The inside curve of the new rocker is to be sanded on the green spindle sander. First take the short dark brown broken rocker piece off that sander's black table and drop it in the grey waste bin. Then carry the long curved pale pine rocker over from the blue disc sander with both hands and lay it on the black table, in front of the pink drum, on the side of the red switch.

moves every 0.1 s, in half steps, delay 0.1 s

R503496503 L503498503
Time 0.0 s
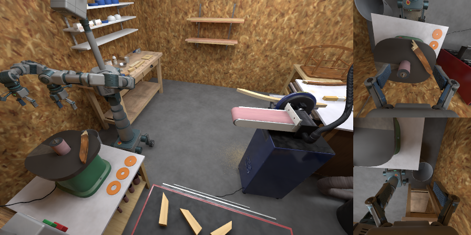C541 R237645459500600501402500520096e209604532 L321639438501600501598500480096e397598457

R511500498500498500500 L510500502502496502500
R524504491500496500497 L518502500503488503497
R543510483500494500500 L533506499505480505500
R559514474500490500494 L546512498508472508500
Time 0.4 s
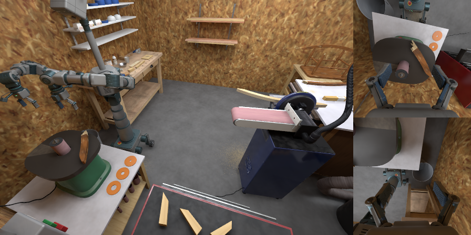C541 R240647457500600501402500518094e210603530 L323639438499600502599501486093e399599457

R568518470500488500500 L552512497510468510500
R570518468498488500500e529488451 L552512497510466510496
R568518470498488500500e533486452 L554512497510464508500
R568520472498488500496 L551514499510464508497
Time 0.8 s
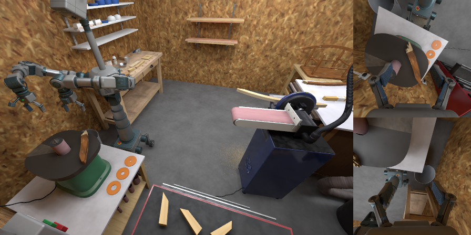C541 R256652450500600501400500508090e217600518 L335643437490599509598509515089e416603457

R568520472498490500500 L549514499510466508500
R566520469500490500500 L549514499510466508500
R568518468500488498500 L552514497510466510500e560516515
R568518470498488498495 L552512497510466510496
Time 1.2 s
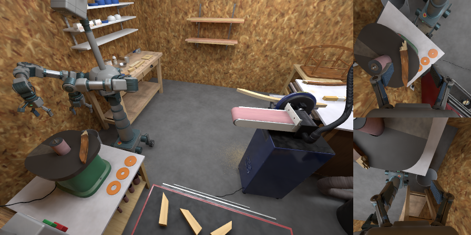C541 R268656443499600501400499501086e223599510 L344647437482598512592513538086e426606459

R568520472498488500500e546500451 L552510497510466510500
R568520472498488500500e550502451 L550514497510466508500
R566518469498488500500e550506451 L550514497508466508500
R566518469498488500495 L550512497508466508496
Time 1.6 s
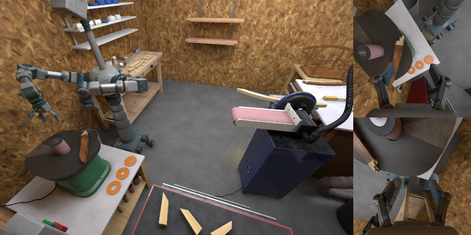C541 R283661436500600501400500492081e232599499 L355650435471595513578515561082e439610464

R566520471498488500500 L549512499510466508500
R566522471498488500500 L548514498510466508500
R564520471498490498500 L548512496510466508500
R564520471500490498496e560516458 L548512496510466510495
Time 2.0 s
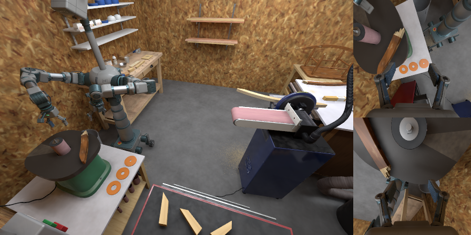C541 R297666429500600501401500483076e243601489 L366654434462592511558514580078e451616470

R564520471500488500500 L548512498510466510500
R564518471498488500500 L548512498508466508500
R563520473498488500500 L548514498508466508500
R561520472498488500495 L546514498510466508496
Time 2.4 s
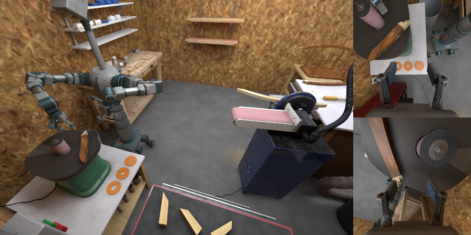C541 R312671422500600501403500475072e256605481 L377657433453588506534512593073e462622478

R561520472498488500500 L546512496510466508500
R562520471498490498500 L546512496508466508500
R561518472498490498500 L546512498508466508500
R559518474498490500497 L546512498510466508497
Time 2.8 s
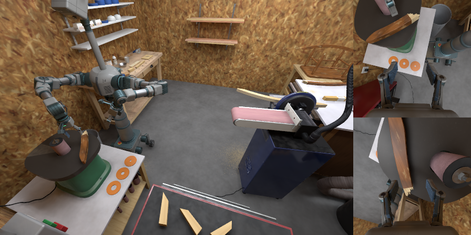C541 R326675415500600501406500467067e271612475 L387661432447585499508506599069e470628488

R550516478498490500500 L539508498508472508500
R536512483498492500500 L529506500505480505500
R518504492 L514502501503488503500
hold
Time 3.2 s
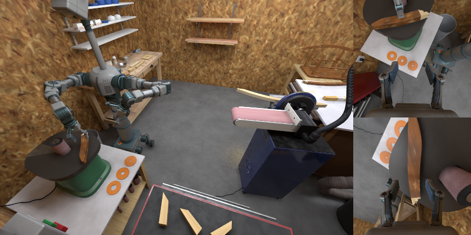C541 R337679410500600501408500460064e285619471 L396663431443582493488500599066e475633496

hold
R495496503 L495496503
hold
hold
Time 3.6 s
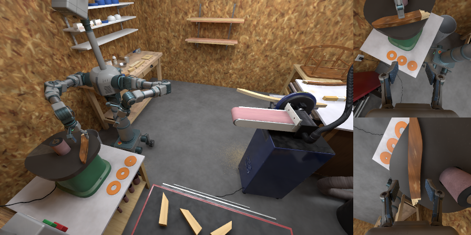C541 R336679410500600500408500460064e285619471 L395663431443582493488500599066e475633496

hold
hold
R497496505 L497494505
R496494507
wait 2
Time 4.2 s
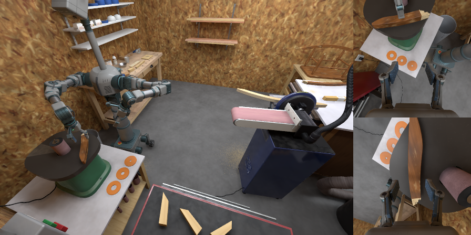C541 R336679410500600500408500460064e285618471 L395663431443582494488500599066e475633496

hold
R495514503
R493532503
R492544500e507524495
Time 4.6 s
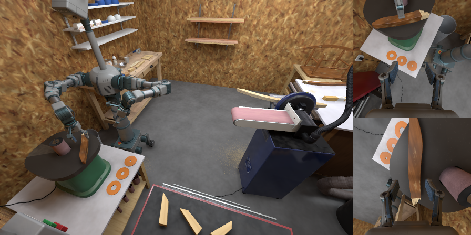C541 R336680410500600500408500460064e284619471 L395663431443582494488500599066e475633496

R492548500
R493544503
R495538503498502500500
R497532503
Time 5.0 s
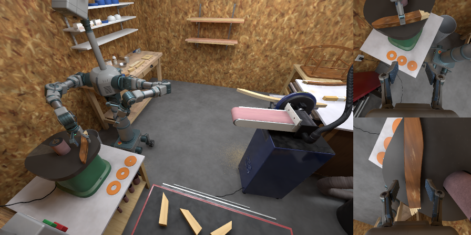C541 R335690409500600501408500460064e284623470 L395663431443582494488500599066e475634496

R497528503
R497514503
hold
hold
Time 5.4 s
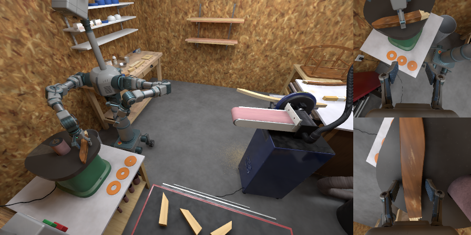C541 R335697409500600500408500461064e283627470 L395663431443582494488500599066e475634496

R499496504500500500460
R499496504500500500460
R499498504500500500460
R497498503500500500460
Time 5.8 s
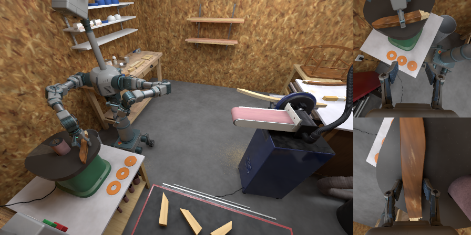C541 R335697409500600500408500461043e283627470 L395663431443582494488500599066e475634496

R497498503500500500462
hold
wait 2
R497482503
R497464503
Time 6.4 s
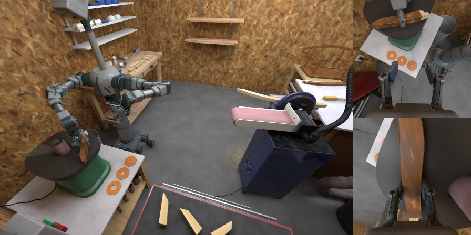C541 R335697409500600500408500461037e283627470 L395663431443582494488500599066e475634496

R499444504
R499432504
R497440503
R497458503
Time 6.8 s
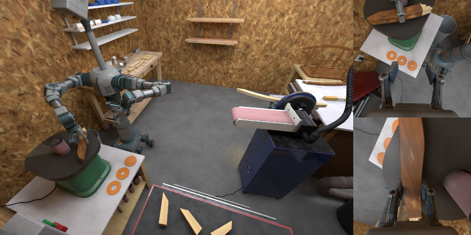C541 R335687410500600500408500461037e283622471 L395663431443582494488500599066e475634496

R497480503
R498490502
hold
hold
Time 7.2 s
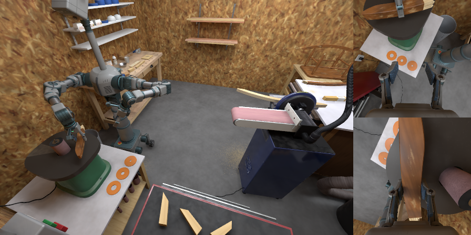C541 R335682409500600500408500461037e283620471 L395663431443582494488500599066e475634496

R486486519496504499500
R470474536494510499500e450460514
R451458555490516498500e425440525
R440450569491520496500e412434538 L497494505
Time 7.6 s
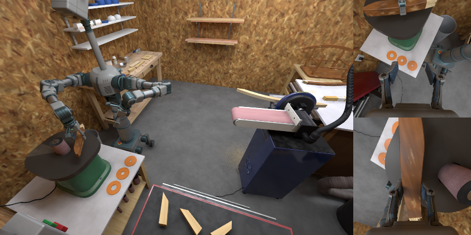C541 R332680413500600497407499464037e277615473 L395663431443582494488499599066e475634496

R434446578489522495500
R431448579490524498500
R428454576490526498500
R424464576490526498500
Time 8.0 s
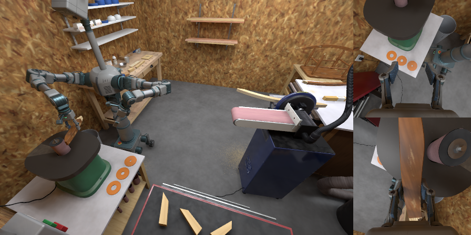C541 R318670428501599488402499480037e256600484 L395663432443582494488500599066e475634496

R417480572492530498500e426468566 L500498502
R411496569494532499500e430476567
R409516562496534499500e436492560
R408530558498536500500e439504554
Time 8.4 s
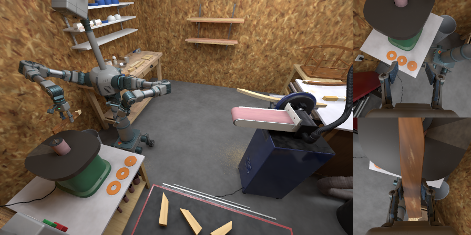C541 R301666443500598480400500502037e239592499 L395663432443582494488500599066e475634496

R407546549498536500500e445514545
R409554543500534502500e439536534
R412562538502532500500e431570524
R413568534502534500500e429584525
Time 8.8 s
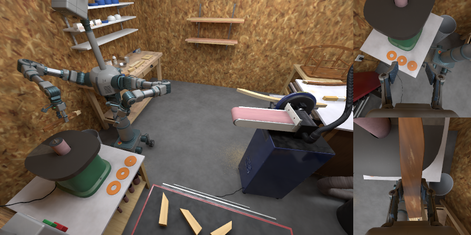C541 R282675454495598479404501527037e225596510 L395663432443582494488500599066e475634496

R415568531502534500500e436586529
R417566531502532500500e443586537
R417568535502532500500e447580548
R417568535500532500500e458574550
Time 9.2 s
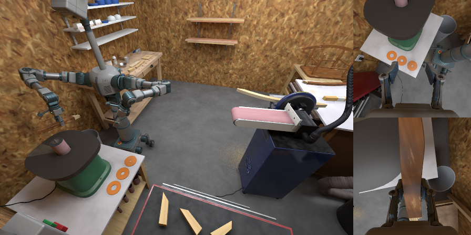C541 R264691460491598482413501550037e210615518 L395663431443582494488500599066e475634496

R417568533500532502500e464566552
R419568533502532502500e470564553
R422570538502532502500e476562554 Le498496498
R427572543499532504500
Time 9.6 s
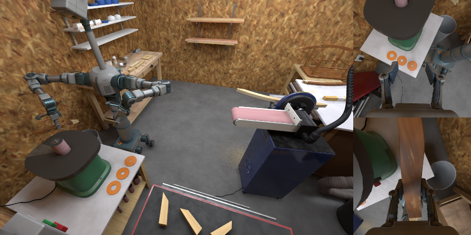C541 R247706467487598485428501569037e201630530 L395663432443582493488500599066e475634497

R434574549496532507500e487546548 Le499498496
R441576555497532512500e491542539
R450576559497530514500e495540532
R458576562497528516500e497534524
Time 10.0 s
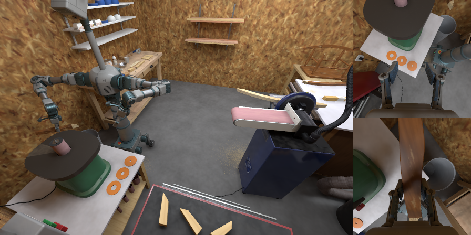C541 R232723477479597488447499585037e198641541 L395663432443582494488500599066e475633497

R464580570496528518500e499532516
R474576572496528520500e503540505
R482576574495526523500e504542493
R487576577495524523500e510542474
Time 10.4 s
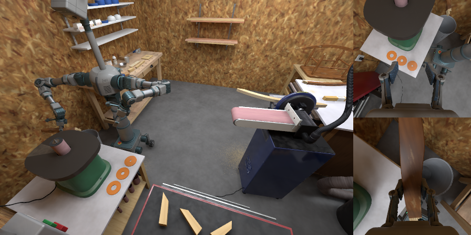C541 R224743493462592492470495595037e198651545 L395663432443582493488500599066e475634496

R491576578494524525500e512546464
R493574578494526525500
R493574580497526524500
R493574578497524524500
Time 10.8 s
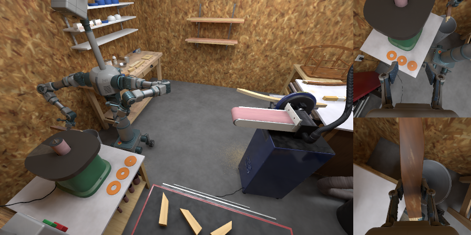C541 R221758508445584497487495599037e200659539 L395663432443582494488500599066e475634496

R494576576496524526500
R492578576496526526500
R490580572496526526500
R489582567498524526500
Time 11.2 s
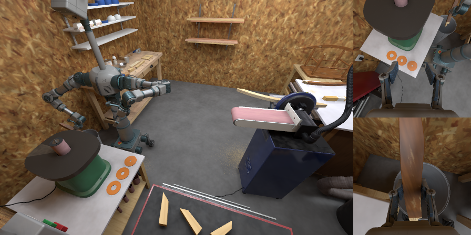C541 R219776524430571507506497600037e208676532 L395663432443582494488500599066e475634496

R490584557501524525500
R488584546503522523500
R489566530504518517500
R494544519504512511500
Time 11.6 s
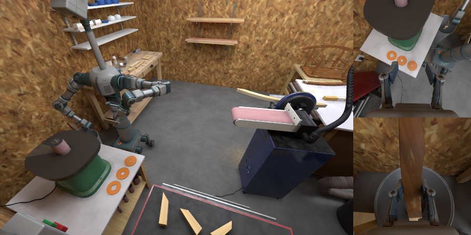C541 R216795536419555520524500597037e221696530 L395663432443582494488500599066e475634496

R498522508501506506500
hold
R500498500
hold
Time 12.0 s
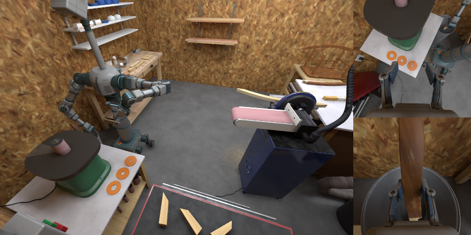C541 R215802539417550525529500596037e228703530 L395663432443582494488500599066e475633496

hold
hold
R500498498
R498498498
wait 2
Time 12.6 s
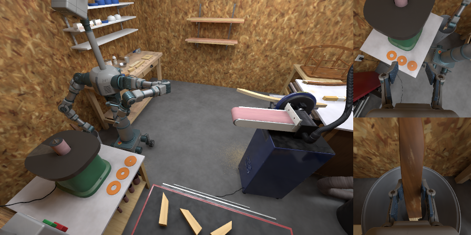C541 R215802538417550525529500596037e228702530 L395663432443582494488500599066e475634496

hold
R500498500500500500528
hold
hold
hold
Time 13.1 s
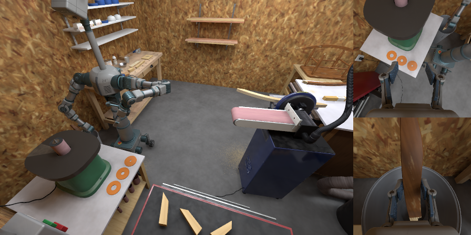C541 R215802538417550525529500596047e228702530 L395663432443582494488500599066e475633496

hold
R500498502
R498488498499500496500
R498470489498500491500
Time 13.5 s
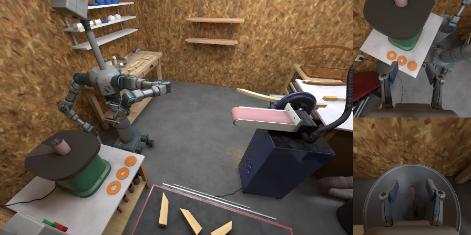C541 R215802538417550525529500596066e228702530 L395663432443582494488500599066e475634496

R496446479495500485500
R494424470493498478500e428414503
R492408463491498474500
R492404461492500472500
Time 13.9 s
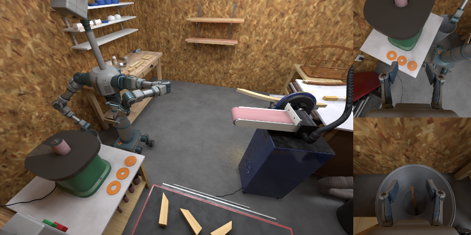C541 R214791534423560523529500596066e216690530 L395663431443582494488500599066e475634496

R492402461492500472500
R493400459492498472500 L500496502
R495402458491498474500
R499404457493500474500 L500496502
